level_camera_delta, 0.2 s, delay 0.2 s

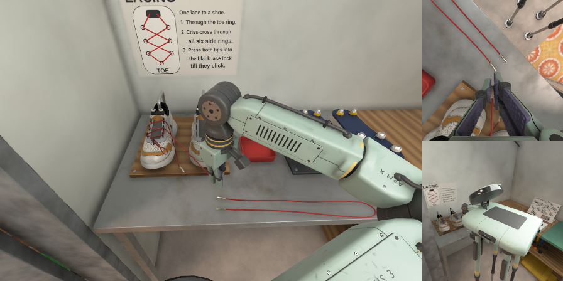R 20 436 329, 1 100 0, -70 0 -71, 4. Base. Head -17 41. Camera 517, 0 66 75, 100 0 0

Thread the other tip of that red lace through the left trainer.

R538519451499503500496 B500500500
